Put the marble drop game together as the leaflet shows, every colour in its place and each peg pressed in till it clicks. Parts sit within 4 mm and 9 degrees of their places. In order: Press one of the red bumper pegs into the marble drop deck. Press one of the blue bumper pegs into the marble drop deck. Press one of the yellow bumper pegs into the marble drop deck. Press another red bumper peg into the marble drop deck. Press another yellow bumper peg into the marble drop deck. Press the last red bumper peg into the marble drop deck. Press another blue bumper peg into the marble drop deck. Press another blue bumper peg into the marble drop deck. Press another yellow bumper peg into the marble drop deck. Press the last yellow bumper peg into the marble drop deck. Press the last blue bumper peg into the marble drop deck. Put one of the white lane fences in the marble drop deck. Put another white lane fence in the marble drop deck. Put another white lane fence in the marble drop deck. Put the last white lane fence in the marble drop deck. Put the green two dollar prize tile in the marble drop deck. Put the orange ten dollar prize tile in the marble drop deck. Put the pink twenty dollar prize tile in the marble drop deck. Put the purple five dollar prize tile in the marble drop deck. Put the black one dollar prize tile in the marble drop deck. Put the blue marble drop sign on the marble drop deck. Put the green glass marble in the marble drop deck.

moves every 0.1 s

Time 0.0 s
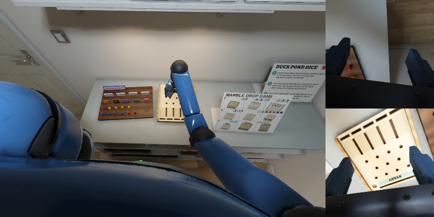C560 R518663361500600500405500530094e539625286 L348678334500600500405500530094e412635288

hold
R506503495500501500500 L506502501500499500500
R515507488500503500500 L515506503501498500460
R525512480500506500500 L527511505502497499460
R535517472500508500500 L538514508503496499460
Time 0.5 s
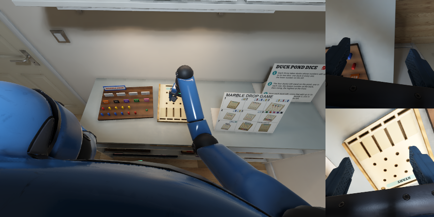C560 R526667354500600500407500536094e542630281 L357682336501600502404500527088e417638286

R540519467500510500500 L542516508503495500500
R541519466500510500500 L542516508503495499460
R540518465500510500500 L535513507503496499467
R539517464499510500500 L524510505502497499500
R538515464499510500500 L513506503501498499500
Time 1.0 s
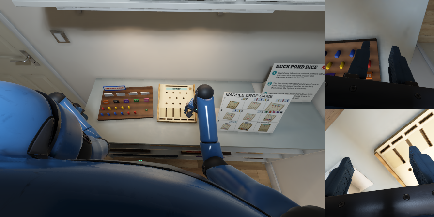C560 R548677335499600500415499553094e552643261 L374689340501600506402500519034e429644281

R538514463500509499500
R538514462500509499500
R538513461499510500500
R537511460499510500500
R537510460500510499500
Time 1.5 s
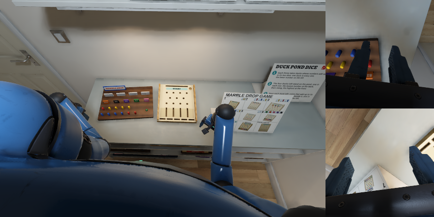C560 R569684314499600500427499568094e557649240 L375689340502600507402500519034e430645280

R536509459500510499500 L500500500
R536507459499510499500
R535506458499510499500
R535506457500510500500
R534504456500510500500
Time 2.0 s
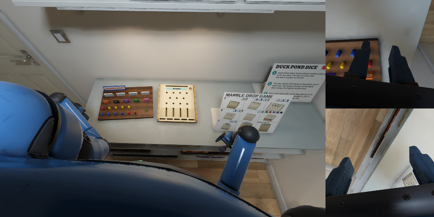C560 R589688290499600501441499581094e553650223 L375689340502600507402500519034e430645280

R534503456499509499500
R534502456499509499500
R533501455499510499500
R532500455499510499500
R532499454499510499500
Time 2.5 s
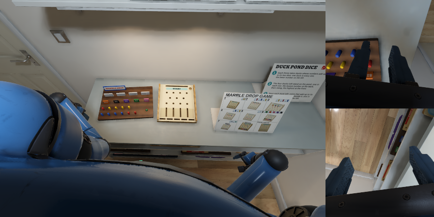C560 R606688266499600501457499590094e545649218 L375689340502600507402500519034e430645280

R532498454499509499500
R530498456499509499500
R525499464499507499500
R518499476499505500500
R510499487
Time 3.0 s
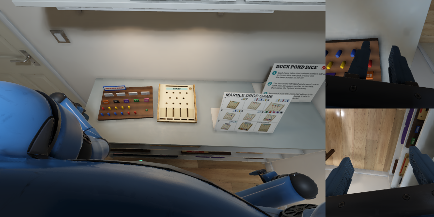C560 R619688247499600501470499595094e545649223 L375689340502600507402500519034e430645281

hold
hold
hold
R501500500
hold
R502500500
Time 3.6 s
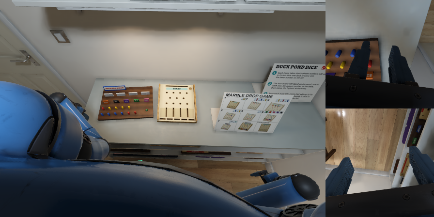C560 R619688246500600500470500595094e546649223 L375689340502600507402500519034e430645280

hold
hold
hold
B503500500
B511499501
B520498501
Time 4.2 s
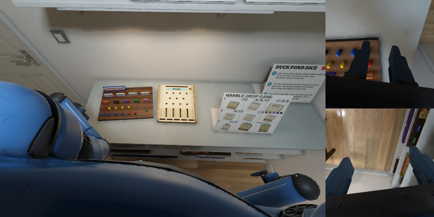C560 R620688247500600500470499595094e547650225 L375689341502600507402500519034e431645282

B527497501
B529497501
B527498502
B521498501
B511499500
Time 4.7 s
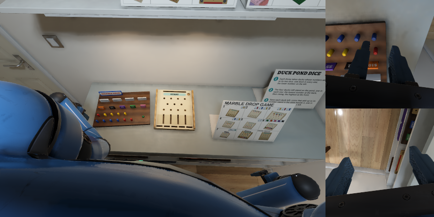C561 R619688245500600500470500595094e545649221 L375690339501600506402500519034e429644278

hold
hold
hold
hold
hold
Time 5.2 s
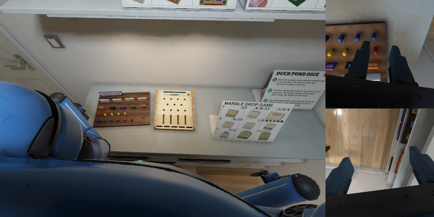C560 R620688247500600500470500595094e546650225 L375689340502600507402500519034e431645282

hold
hold
hold
hold
hold
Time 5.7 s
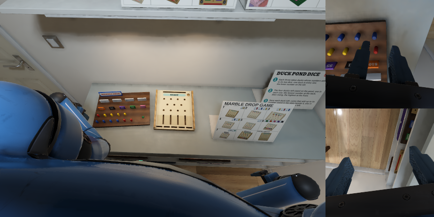C560 R620688247500600500470500595094e546650224 L375689340502600507402500519034e430645281

R500501500
R501505501e500505500 L501499501e499505501
R500510501e500511500 Le499510502
R500513500e500515500 L500499500e498513502
R500515499e500516500 Le497515503
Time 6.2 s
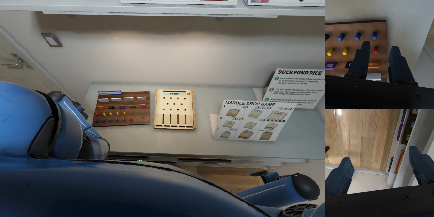C560 R619688246500600500470500595094e546649223 L375685340501600507402500519034e429644281

R500516499e500517500 Le497516503
R500516500e500517500 L500500500e497515503
R500514501e500515500 Le497513503
R500511501e500511500 Le497510503
R500506500e500506500 L500500500
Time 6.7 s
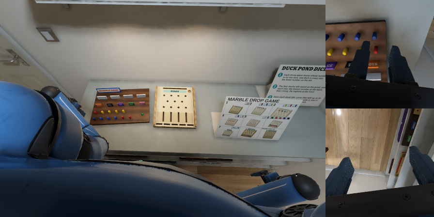C560 R619688247500600500470500595094e546649223 L375677340501600507402500519034e428643282

hold
hold
L511505502501498500500
L525511505502497500500
L538516508503496500500
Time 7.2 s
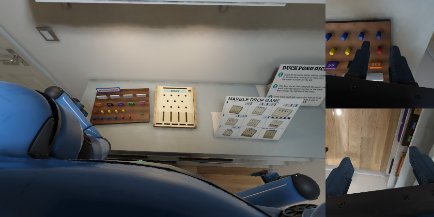C560 R620688247500600500470500595094e546649224 L381679341501600508401500517034e432645281

L546519510503494499500
L550521511504493499500
L550521511504494500500
L550521510504494500500
L549521510504493499500
